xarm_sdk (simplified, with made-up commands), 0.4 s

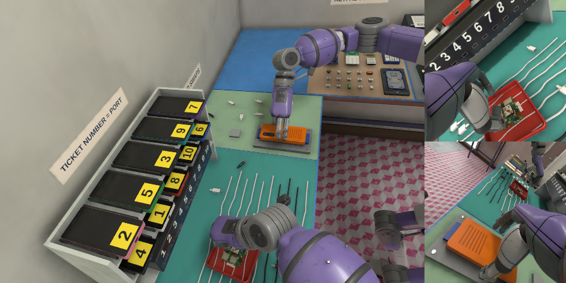R 528 -182 59, 0 0 -100, 6 100 0, 80, tips 15 -1 124, 24 93 125, 6 93 125, -10 42 58. L 619 243 61, 0 0 -100, -98 22 0, 12, tips 18 -28 107, 18 -66 108, 6 -44 74, -10 -40 66. Base. Camera 500 505 719, 28 -64 -71, -96 -25 -15
right.set_servo_cartesian([528.4, -182.2, 59.5, 180.0, 0.2, 176.5])
right.set_gripper_position(705)
right.move_thumb(15.5, -1.5, 123.9)
right.move_index(23.7, 93.4, 125.4)
right.move_middle(5.7, 92.9, 124.6)
right.move_ring(-10.2, 41.9, 58.0)
left.set_servo_cartesian([619.4, 243.4, 61.5, 180.0, 0.1, -102.8])
left.set_gripper_position(106)
left.move_thumb(17.6, -27.8, 106.6)
left.move_index(17.9, -65.8, 107.7)
left.move_middle(6.5, -43.7, 74.4)
left.move_ring(-10.3, -39.9, 65.8)
base.move(0.0, 0.0, 0.0)

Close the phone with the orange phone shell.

right.set_servo_cartesian([496.5, -203.8, 120.3, 179.9, 0.0, 176.6])
right.set_gripper_position(850)
right.move_thumb(15.4, -12.1, 123.0)
right.move_index(23.9, 105.9, 124.3)
right.move_middle(6.7, 107.3, 125.2)
right.move_ring(-10.2, 40.0, 64.5)
left.set_servo_cartesian([619.4, 243.5, 62.4, 180.0, 0.1, -102.8])
left.set_gripper_position(107)
left.move_thumb(17.6, -27.3, 106.5)
left.move_middle(6.5, -43.8, 74.6)
left.move_ring(-10.3, -39.9, 65.9)
base.move(0.0, 0.1, 0.0)
